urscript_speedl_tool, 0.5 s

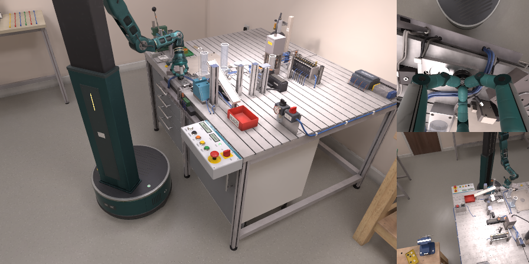R -119 861 1692, 0 100 0, -22 0 97, 10, tips 0 -14 136, 11 6 136, -11 6 137. Base. Camera 887, 0 61 79, 100 1 0

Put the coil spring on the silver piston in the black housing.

speedl(in_tool([0.000, 0.000, -0.009, 0.00, 0.00, 0.00]), a=5)
rq_move(234)
set_thumb([0.000, -0.008, 0.003])
set_index([0.006, 0.006, 0.004])
set_middle([-0.006, 0.008, 0.005])
set_base([0.000, 0.000, 0.000])
